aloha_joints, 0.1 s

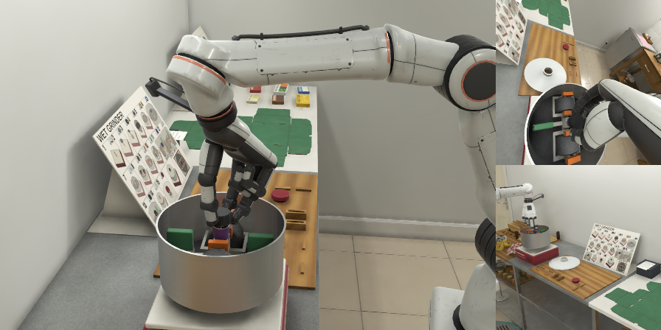R joints -21 18 76 -61 127 89, 577 136 1038, 11 23 -97, -39 -88 -25, 29, tips 17 42 176, 34 92 178, 9 93 178, -14 61 79, -31 60 72. Torso joints 398. Base. Camera 264 991 1541, 27 -87 -41, -95 -30 1
[-0.373, 0.313, 1.325, -1.068, 2.213, 1.561, 0.21, 0.017, 0.042, 0.176, 0.034, 0.092, 0.178, 0.009, 0.093, 0.178, -0.014, 0.061, 0.079, -0.031, 0.060, 0.072, 0.398, 0.000, 0.000, 0.000]

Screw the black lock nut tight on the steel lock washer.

[-0.360, 0.348, 1.277, -1.081, 2.309, 1.645, 0.10, 0.029, 0.062, 0.170, 0.033, 0.084, 0.175, 0.008, 0.083, 0.174, -0.015, 0.061, 0.079, -0.030, 0.059, 0.072, 0.398, 0.000, 0.000, 0.000]
